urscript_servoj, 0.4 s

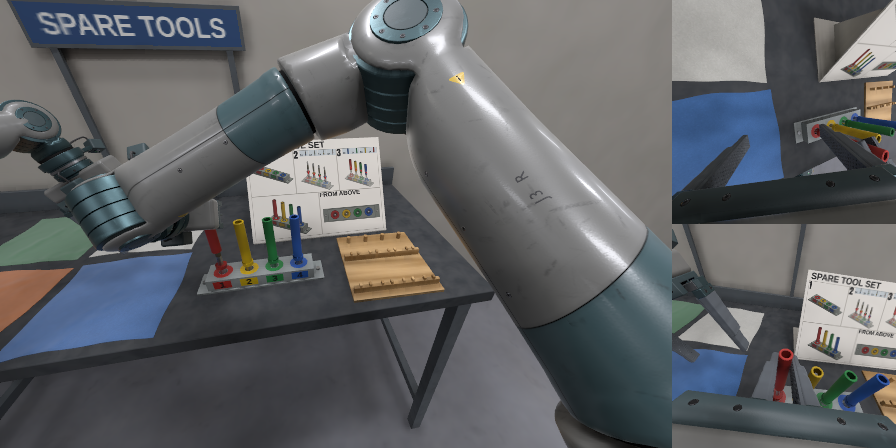R joints 126 -9 -110 100 -114 80 -64, 646 160 176, 84 -3 -54, -4 -100 0, 21. L joints 116 45 -113 72 -49 82 -157, 691 308 130, 0 -42 -91, 1 -91 42, 128. Torso joints 552. Base. Head -11 32. Camera 144 -15 450, 83 -17 -53, -20 -98 0
servoj([2.1973, -0.1547, -1.9190, 1.7428, -1.9867, 1.4047, -1.1122]) # right
rq_move(213) # right
servoj([2.0239, 0.7888, -1.9719, 1.2627, -0.8514, 1.4254, -2.7383]) # left
rq_move(0) # left
set_torso([0.552])
set_base([0.000, 0.000, 0.0000])
set_head([-0.2006, 0.5498])

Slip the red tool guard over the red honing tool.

servoj([2.1813, -0.1609, -1.9329, 1.7529, -2.0051, 1.4054, -1.0884]) # right
rq_move(233) # right
